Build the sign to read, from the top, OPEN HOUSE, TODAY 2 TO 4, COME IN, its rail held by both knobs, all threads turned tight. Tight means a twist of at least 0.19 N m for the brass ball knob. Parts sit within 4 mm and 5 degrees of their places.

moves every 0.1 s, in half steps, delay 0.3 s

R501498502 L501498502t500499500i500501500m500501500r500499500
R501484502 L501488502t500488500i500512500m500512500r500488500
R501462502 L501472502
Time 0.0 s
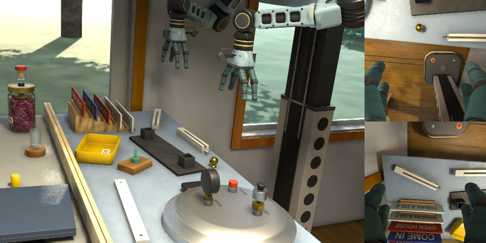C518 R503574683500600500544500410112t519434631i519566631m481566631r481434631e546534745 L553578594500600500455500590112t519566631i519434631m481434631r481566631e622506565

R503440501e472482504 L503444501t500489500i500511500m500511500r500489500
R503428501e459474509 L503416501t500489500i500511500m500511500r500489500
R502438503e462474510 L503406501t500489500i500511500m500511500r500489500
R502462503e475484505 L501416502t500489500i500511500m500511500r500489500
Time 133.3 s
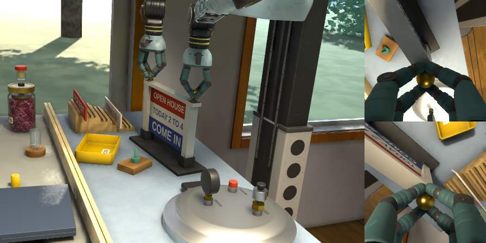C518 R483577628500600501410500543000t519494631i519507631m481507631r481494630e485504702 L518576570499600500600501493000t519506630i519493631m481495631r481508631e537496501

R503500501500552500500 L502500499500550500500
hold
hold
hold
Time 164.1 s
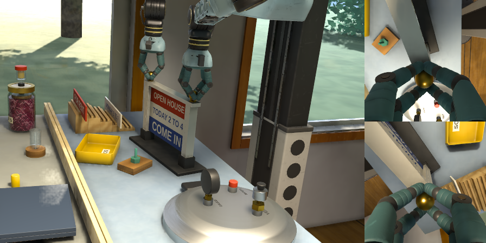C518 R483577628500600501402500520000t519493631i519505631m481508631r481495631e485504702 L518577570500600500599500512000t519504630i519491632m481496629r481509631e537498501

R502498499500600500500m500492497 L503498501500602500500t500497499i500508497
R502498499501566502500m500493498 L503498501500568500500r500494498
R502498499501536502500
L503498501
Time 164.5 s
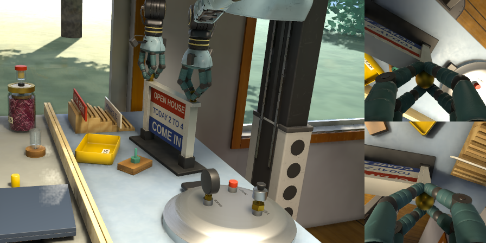C518 R483577628500600500441500581000t519493631i519505631m481508631r481496631e486505703 L518577570500600500581500442000t519504630i519491631m481496630r481508631e534492502

Rm500493497
Ri500494497m500492496r500505498
Rt499505498m500491496
Rm500492496 L503498501500498500500t499498499
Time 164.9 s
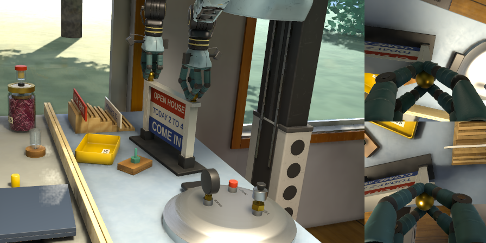C518 R483577628500600501467499594000t519493631i519505631m481508632r481496631e487506703 L517577570500600500561500421000t520503630i519491632m481497629r481509631e533490503

R503498501500494500500t499499499i500500499m500498498r500499499 L504498500500492500500t499503500i500502498m500496501r500499499
R503498501500484500500t500489500i500512500m500509499r500488500 L504498500500482500500t499514501i500492499m500486502r500509500
R503498501500460500500t500483500i500519500m500517499r500480500 L503498501500462500500t499521501i500484500m500479502r500516500
R502498499500436500500t500484500i500520500m500517500r500480500e494492497 L503498501500438500500t499520500i500484500m500479501r500515500
R502500499500408500500i500513500r500486500 L503500501500408500500t500511500m500486500
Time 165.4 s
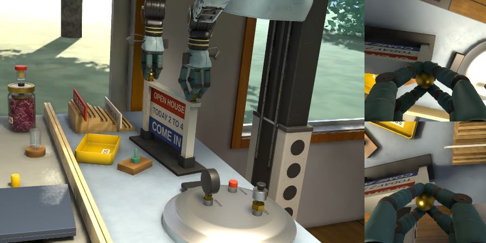C518 R483577628500600501466499594000t519492631i519505631m481508631r481495631e487506703 L517577570500600500562500421000t520504630i519491632m481496629r481509631e533490503

R502500499500386500500i500506500m500505500r500494500 L502500499500386500500i500495500m500494500r500505500
R503498501500372500500t500499500 L502500499500372500500e515528494
R503498501502366499500 L502500499500366500500
R503498501502364499500e488484495 L503500501500364500500
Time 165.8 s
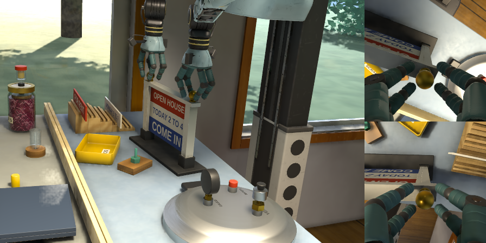C518 R483577628500600500440500580032t519475631i519524631m481524631r481476631e486505703 L518577571500600500582500443033t519525631i519476631m481476631r481523631e535492502

R503500501502362499500 L503500498500362500500m500501500
R502500499500362500500 L502498499500362500500
R502498499500362500500 L502498499499362503500
R502498499500362500500 L503500501498362501500
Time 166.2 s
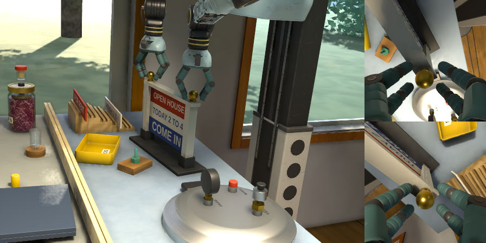C518 R483577628500600501402500521035t519474631i519525631m481525631r481474631e485504702 L518577571500600500599500511035t519526631i519475631m481474631r481525631e537497501

R503498501502362499500e490484494 L504500500500362500500
R503500501502362499500 L503500501500362500500
R503498501502362499500 L502500499500362500500
R502498499502362499500 L502500499500362500500
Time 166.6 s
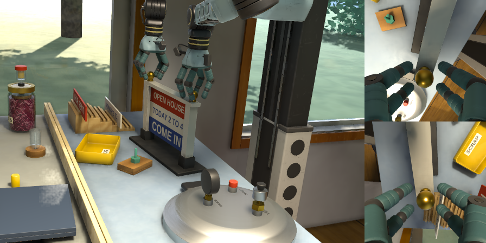C518 R483577628499600500410500456035t519474631i519525631m481525631r481474631e484502702 L518577570500600500572500570035t519526631i519475631m481475631r481525631e541503500

R502498499499362498500 L502500499500362500500
R502498499500362500500 L504498500500362500500
R503500501500366500500e491482496 L503498501498364501500
R503500501500380500500 L504500500498380501500
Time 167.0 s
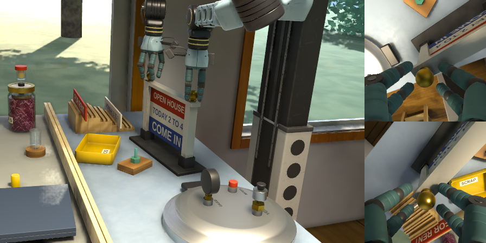C518 R483577629500600501474500403035t519474631i519525631m481525631r481474631e483499701 L517577570500600500494500600035t519526631i519475631m481475631r481525631e544508500

R502500499502400499500 L503500501500400500500
R500500496502428499500 L505500504500428500500
R498498492500450500500 L505500509500450500500
R494498485500460500500 L505500518500460500500
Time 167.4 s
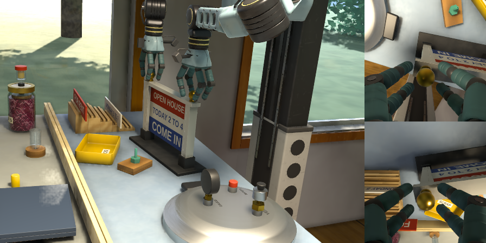C518 R483577628500600500539500408035t519474631i519525631m481525631r481474631e482497701 L518577571500600500434500575035t519526631i519475631m481475631r481525631e548514501

R492498482500462500500 L508500523501462502500
R489498481500466500500 L508498523500466500500
R491500484500472500500 L508498518500472500500
R496500489500482500500 L504500511500482500500
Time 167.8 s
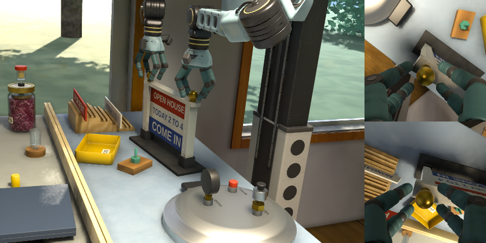C518 R482577628500600500572500431035t519474631i519525631m481525631r481474631e481496699 L518577571500600500410500543035t519526631i519475631m481475631r481525631e549517502

hold
hold
L503498501
R503498501
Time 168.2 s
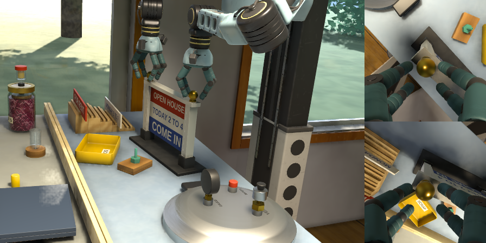C518 R480577625500600500584500446035t519474631i519525631m481525631r481474631e479496696 L519577575500600500403500525035t519526631i519475631m481475631r481525631e549520505

hold
Rt500505500i500495500m500495500r500504500 Lt500495500i500505500m500505500r500495500
hold
Rt500505500r500504500 Lt500495500i500506500m500505500
Rt500505500i500495500m500495500r500504500 Lt500495500i500506500m500505500r500495500
Rt500505500i500495500m500495500r500504500 Lt500495500i500506500m500505500r500495500
